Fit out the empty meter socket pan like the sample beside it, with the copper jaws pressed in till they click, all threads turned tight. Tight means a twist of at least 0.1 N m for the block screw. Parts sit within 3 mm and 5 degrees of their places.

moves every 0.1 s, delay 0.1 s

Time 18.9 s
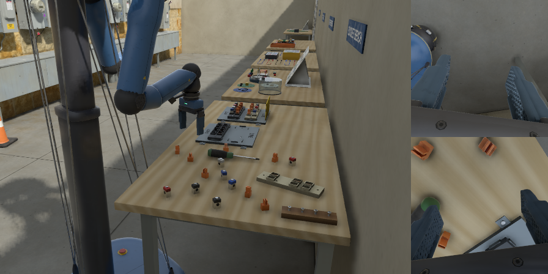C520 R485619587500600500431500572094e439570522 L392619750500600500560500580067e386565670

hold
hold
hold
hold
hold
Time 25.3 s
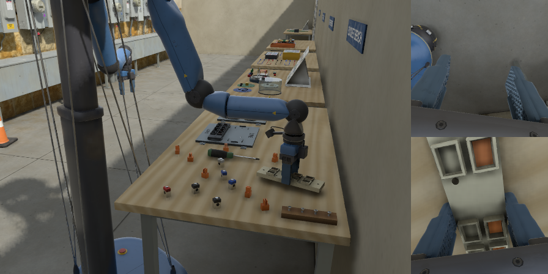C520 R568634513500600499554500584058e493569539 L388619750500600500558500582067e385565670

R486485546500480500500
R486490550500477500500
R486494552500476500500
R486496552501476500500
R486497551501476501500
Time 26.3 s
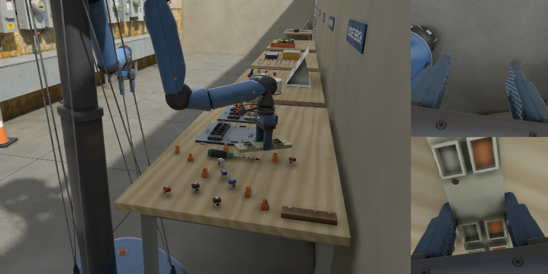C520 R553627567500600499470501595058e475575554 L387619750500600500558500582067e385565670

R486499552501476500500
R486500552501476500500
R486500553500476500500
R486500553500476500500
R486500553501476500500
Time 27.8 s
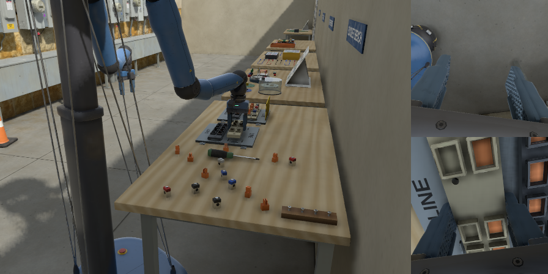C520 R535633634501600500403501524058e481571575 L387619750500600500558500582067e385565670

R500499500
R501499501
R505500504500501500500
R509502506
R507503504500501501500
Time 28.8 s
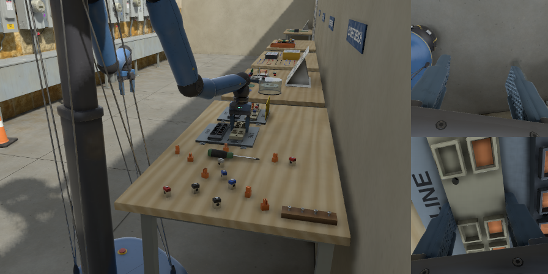C520 R538636636500600501403500525058e484569577 L387619750500600500558500582067e385565670

hold
hold
hold
R499498499
R499492499
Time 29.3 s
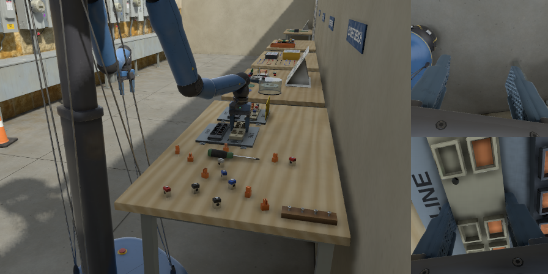C520 R538636636501600501403500526058e484569577 L387619750501600500558500582067e385565670

R501490500
R500493500
hold
hold
hold
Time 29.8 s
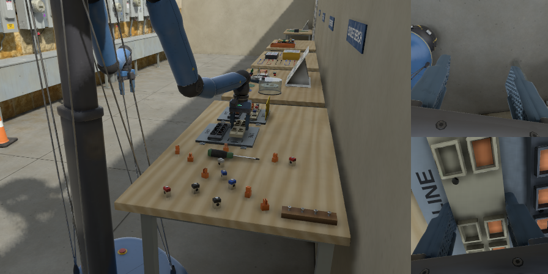C520 R538633636500600500403500525058e484569577 L387619750500600500558500582067e385565670

hold
R501502500
R501506500500501499500
R500506500
R499505499
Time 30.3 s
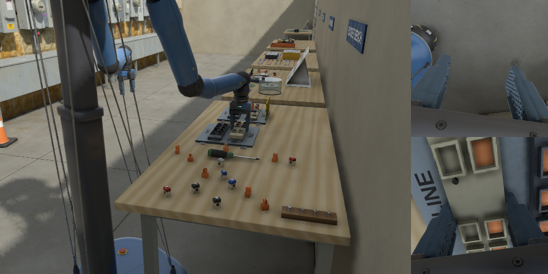C520 R539635636500600500403500526058e484569577 L387619750500600500558500582067e385565670

R499504499
R499505499
R499506499
hold
hold
R499498499
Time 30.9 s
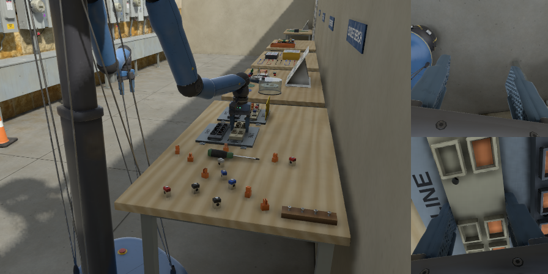C520 R538636636501600500403501526058e484569577 L387619750501600500558499582067e385565670

R499491499
R501490500
R500494500
hold
hold
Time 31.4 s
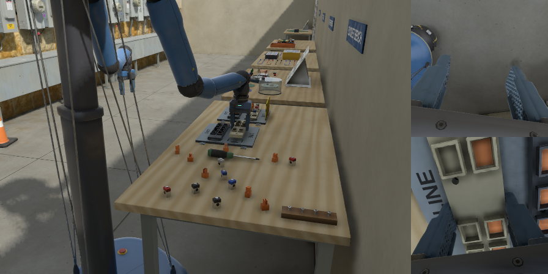C520 R539634636500600500403500526058e484569577 L388619750500600500558500582067e385565670

hold
hold
R500502500
R500505500
R500505500
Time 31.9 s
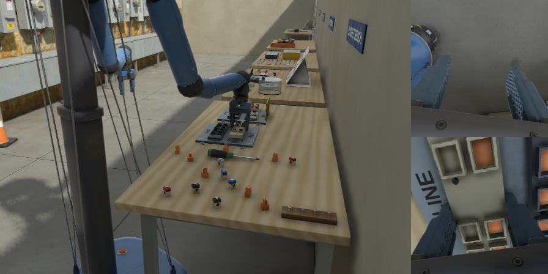C520 R538634636500600500403500526058e484569577 L387619750500600500558500582067e385565670

R500505500
R499505500
R499505499500500501500
R499506499500500501500
hold
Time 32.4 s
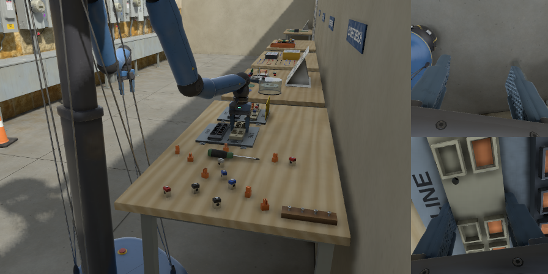C520 R538636636501600500403501526058e485569578 L387619750501600500558500582067e385565670

hold
R499498499
R499491499
R501489500
hold
R499497500
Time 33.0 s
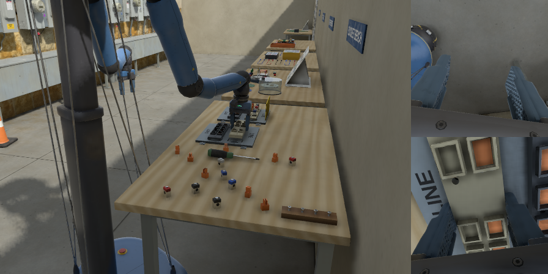C520 R538634636500600500403500526058e484569577 L388619750500600500558500582067e385565670

hold
hold
hold
R500502500
R500505499
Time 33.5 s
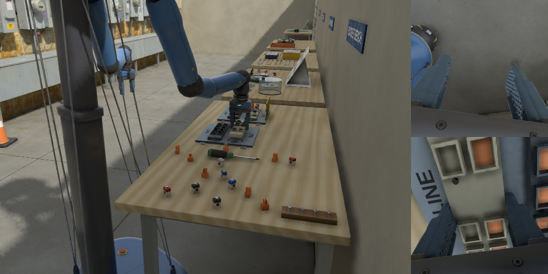C520 R538633636500600500403500526058e484569577 L387619750500600500558500582067e385565670

R500506499
R500505500
R500505500
R499505500
hold
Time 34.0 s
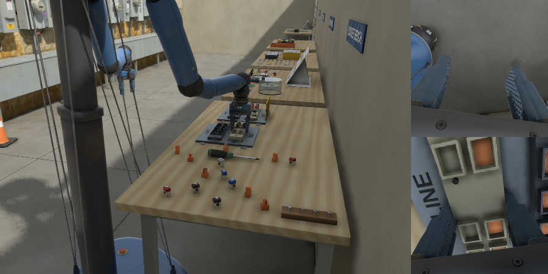C520 R539636636500600500403500526058e484569577 L387619750500600500558500582067e385565670

hold
R499497499
R499490498
R499485493
R496488487
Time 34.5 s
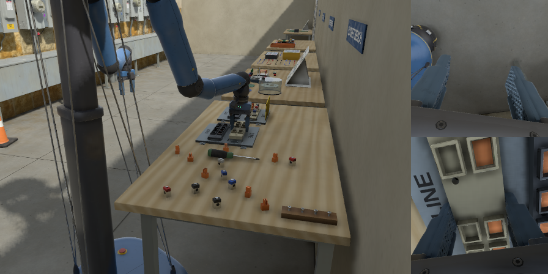C520 R538634635500600500403500526058e484569577 L388619750500600500558500582067e385565670

R496497487
R498503492
R499504496
hold
hold
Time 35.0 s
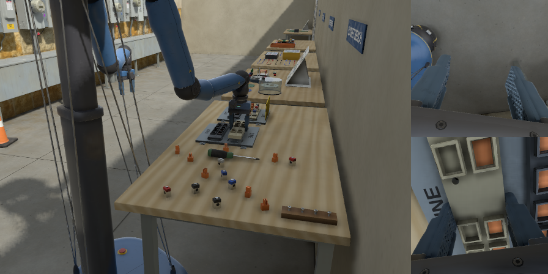C520 R537633631500600500403500526058e482571573 L387619750500600500558500582067e385565670

hold
R500502501
R500506501
R500507501
R500505500
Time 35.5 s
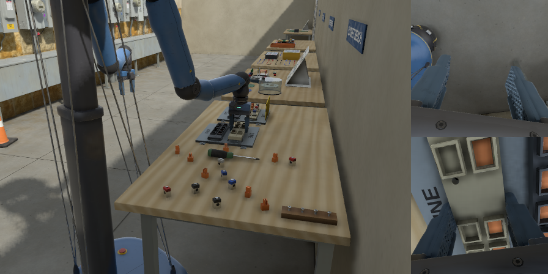C520 R537635631500600500403500526058e482571574 L387619750500600500558500582067e385565670

R500505500
R500505500
hold
hold
R500501501
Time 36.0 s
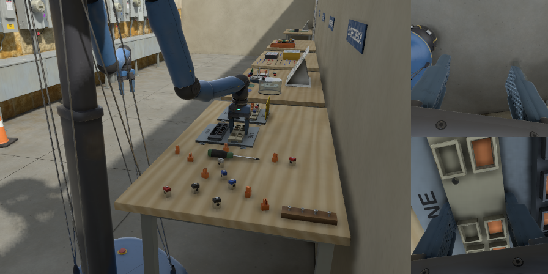C520 R537637631500600500403500526058e482571574 L387619750500600500558500582067e385565670

hold
R500501500501500500510
hold
hold
hold
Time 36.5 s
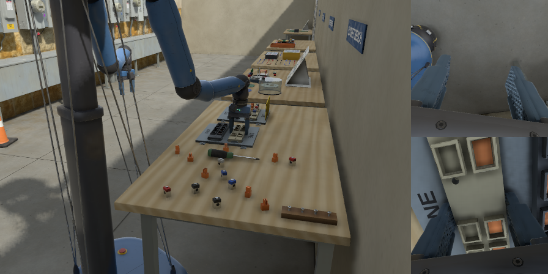C520 R537637631500600500403500526067e482571574 L387619750500600500558500582067e385565670

R500498500
R500486499
R500472498
R501464495500503500500
R503461489500506500460
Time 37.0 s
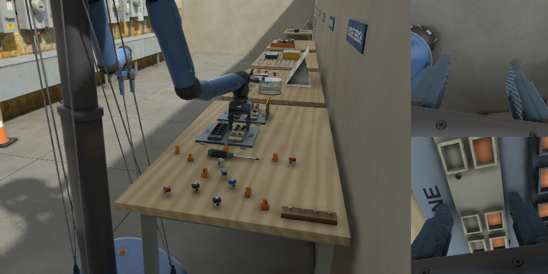C520 R537634631500600500403500526068e482571573 L387619750500600500558500582067e385565670

R506463479500508500460
R509467468500510500460
R511473459499511500500
R513478455499511500500
R514484452500511501500
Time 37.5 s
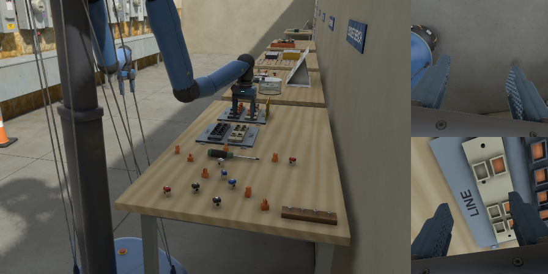C520 R541613617501600501409500541068e480572568 L387619750500600500558500582067e385565670

R514490450500511500500
R514497450499511500461
R514501450499511500500
R515502449499511500500
R515502449499511500500
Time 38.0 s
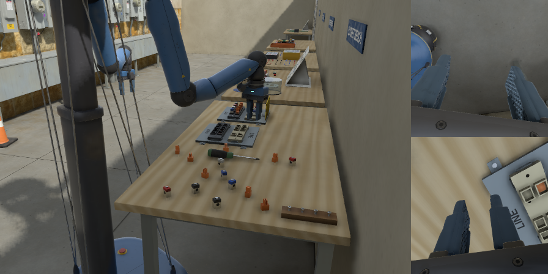C520 R548608593500600501418500558028e479574559 L387619750500600500558500582067e385565670

R515500449499511500500
R515499448499511500500
R515499448499511500500
R514498449500511500500
R514497449500511500500
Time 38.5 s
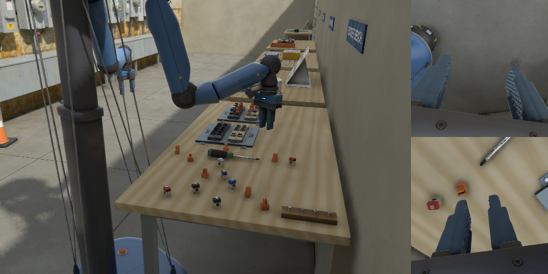C520 R557608562500600500434500575025e481574554 L387619750500600500558500582067e385565670

R515496449499511499500
R515495449499511500500
R515493449499511500500
R515491449499511500500
R515491450499511500500
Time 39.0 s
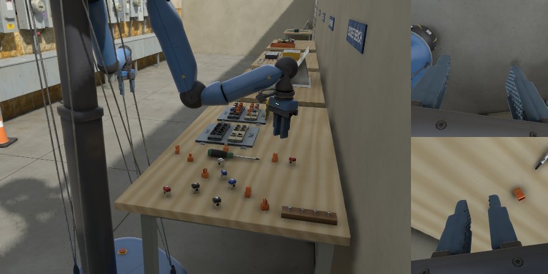C520 R564606534500600501451500587025e489571546 L387619750500600500558500582067e385565670

R514493450500511500500
R514495449500510500500
R514497449499510499500
R515499449499511499500
R515500450499511500500
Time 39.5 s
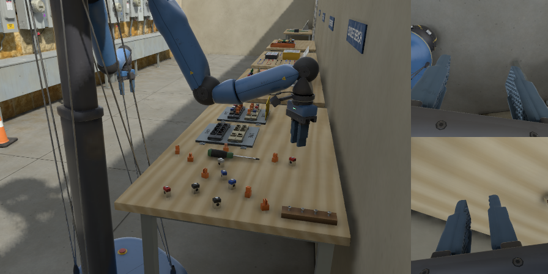C520 R572602506500600500470500595025e501565535 L387619750500600500558500582067e385565670

R515501450499511500500
R514501449500511500500
R514501450500511500500
R515501450499511499500
R514502453499510499500
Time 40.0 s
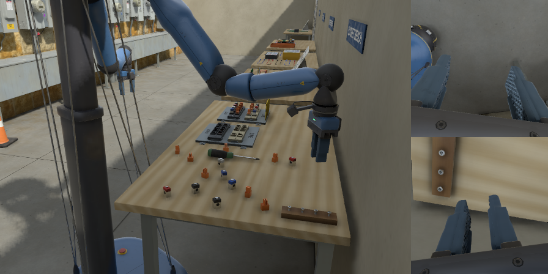C520 R580603478499600501490499600025e513552519 L387619750500600500558500582067e385565670

R511503463499508500500
R508503475499505500500
R504502488
R502500497500500499500
hold
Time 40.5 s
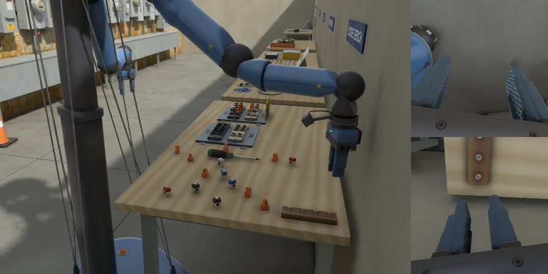C520 R585605460499600500503500600025e521537507 L387619750500600500558500582067e385565670

hold
R500501500
R500505500e500505501 L500504500e500504500
R500511500e500512501 L500511500e500512500
R500518500e500519500 L500518500e500518500
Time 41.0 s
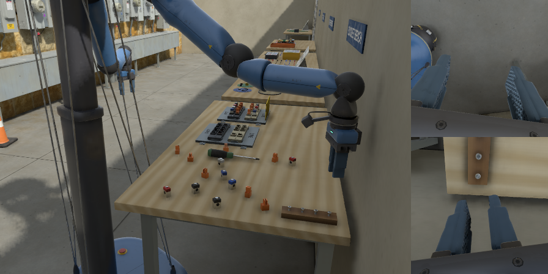C520 R585605460500600500503500600025e521538507 L387619750500600500558500582067e385566670

R500524500e500520500 L500524500e500521500
R500525500e501520500 L500525500e500521500
R500522500e500520500 L500523500e500521500
R500521500e500521500 L500521500e500521500
R500520500e500521500 L500520500e500521500
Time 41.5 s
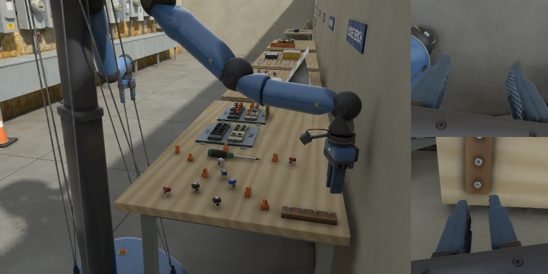C520 R585617460500600500502500600025e521548507 L387631750500600500558500582067e385577670

R500520500e500521500 L500520500e500521500
R500520500e500521500 L500520500e500521500
R500517500e499522501 L500517500e500521500
R500510500e499519501 L500510500e500517500
hold
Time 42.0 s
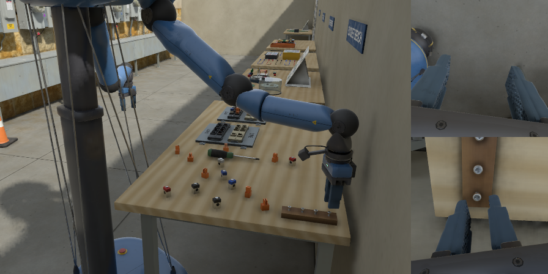C520 R585629460500600500502500600025e521560507 L387643750500600500558500582067e385588670

hold
hold
hold
hold
R499507500
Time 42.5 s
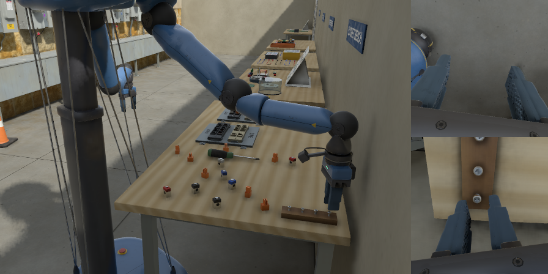C520 R585630460500600500503500600025e521562507 L387644750500600500558500582067e385590670

R498513499
R499512499
R500507500
hold
R499501500
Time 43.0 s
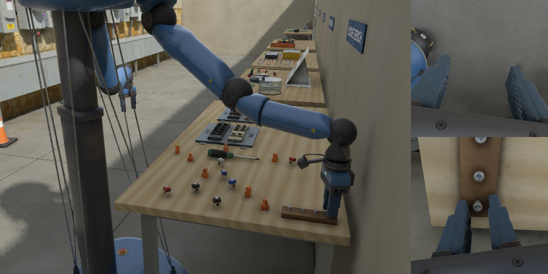C520 R585634460500600500503500600025e521561507 L387644750500600500558500582067e385590670

R500500500499500500476
hold
hold
hold
hold
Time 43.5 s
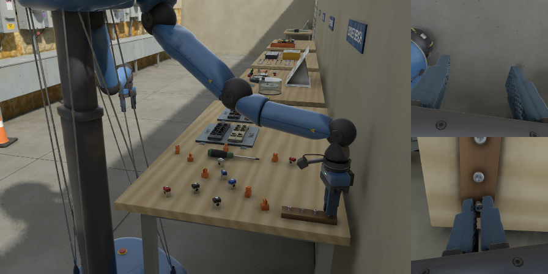C520 R585634460500600499503501600010e521562507 L387644750500600500558500582067e385590670

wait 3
R500498500 L500498500
R500493500e501490499 L500492500e500492500
R500485500e501481499 L499484500e500483500
R500477499e500477499 L499478500e500478500
R499474500e499480500 L500474500e500478500
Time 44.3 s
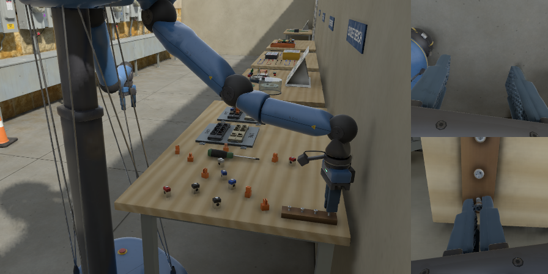C520 R585632460500600499502501600009e521558507 L388641750500600500558500582067e385587670

R499473500e499480500 L500473500e500479501
R499478500e500479500 L500477500e500479500
R500479500e500478499 L500479500e500479500
R500478500e500478500 L500479500e500479500
R500478500e501478500 L500479500e500479500
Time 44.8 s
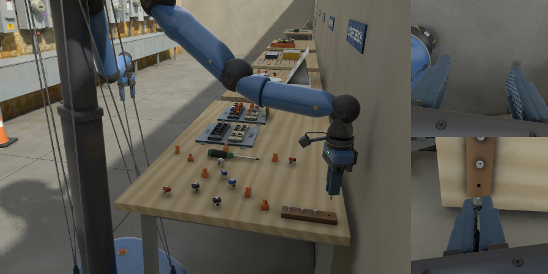C520 R585618460500600499502501600009e521546507 L387627750500600500558500582067e385575670

R499482500e501477499 L500482500e500479500
R500488500e502478499 L500488500e500482500
R500495500
hold
hold
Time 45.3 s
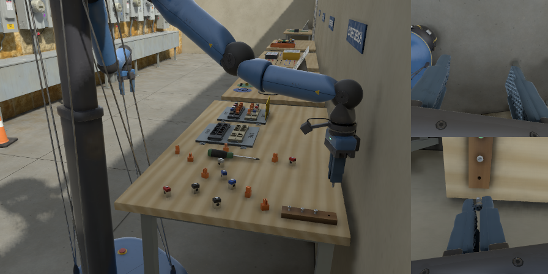C520 R585610460500600499503501600009e521536507 L387619750500600500558500582067e385565670

hold
hold
R497499513500498500500
R494499528501495500500
R491500541500492500500
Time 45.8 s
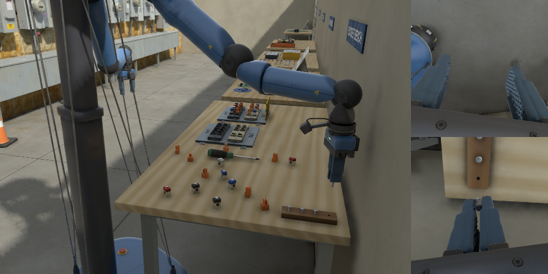C520 R584610462500600499501501600009e520539509 L388619750500600500558500582067e385565670

R490499548500490500500
R488500552500490501500
R488500552501490501500
R489501551501490500500
R489501551501490500500
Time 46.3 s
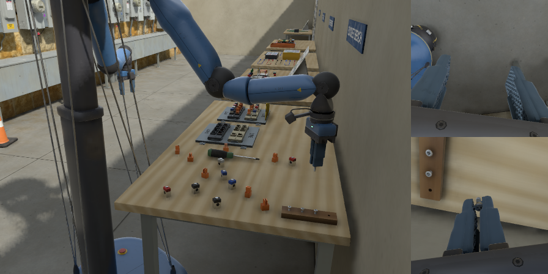C520 R579609488500600499484501599009e509558526 L387619750500600500558500582067e385565670

R489501551500490501500
R489500551500489501500
R489500551501490500500
R489500551501490500500
R489500551501490500500
